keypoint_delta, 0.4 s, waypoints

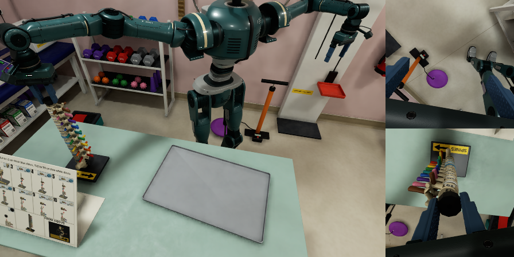R -479 444 578, 0 100 0, -99 0 -15, 30. L 731 474 1015, 0 100 -1, -87 0 -49, 110. Base. Camera 840, 2 70 71, 100 -2 0

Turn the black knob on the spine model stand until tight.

R500500498511499501489499497 L500500499500500502500499501 B500500500
